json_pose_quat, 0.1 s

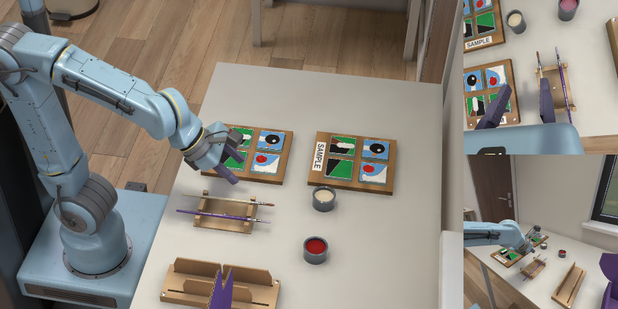R 414 -37 100, 65 1 -76, 1 -100 0, 50. Camera 672 -1070 1193, -17 70 -70, 98 21 -3
{"arm": {"position": [0.414, -0.037, 0.100], "rotation": [0.002, -0.937, -0.004, -0.349], "gripper": 0.050}}

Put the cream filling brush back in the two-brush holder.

{"arm": {"position": [0.406, -0.038, 0.129], "rotation": [0.000, -0.948, 0.001, -0.320], "gripper": 0.072}}
